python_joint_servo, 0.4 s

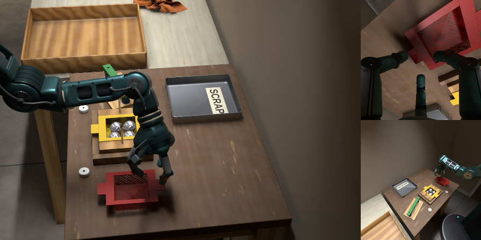R joints 66 32 68 -33 -78 -124, 239 -494 92, 0 0 -100, 52 85 0, 52, tips 0 -35 153, 30 17 153, -30 17 153. Torso joints 796. Base. Camera -622 -904 1061, 71 28 -64, 39 -92 2
arm.servo_j([1.148, 0.562, 1.192, -0.574, -1.353, -2.156])
arm.gripper.move(0.052)
arm.move_thumb(0.000, -0.035, 0.153)
arm.move_index(0.030, 0.017, 0.153)
arm.move_middle(-0.030, 0.017, 0.153)
torso.move(0.796)
base.move(0.000, 0.000, 0.000)

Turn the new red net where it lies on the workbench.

arm.servo_j([1.149, 0.559, 1.179, -0.573, -1.336, -2.151])
arm.gripper.move(0.053)
arm.move_index(0.030, 0.018, 0.153)
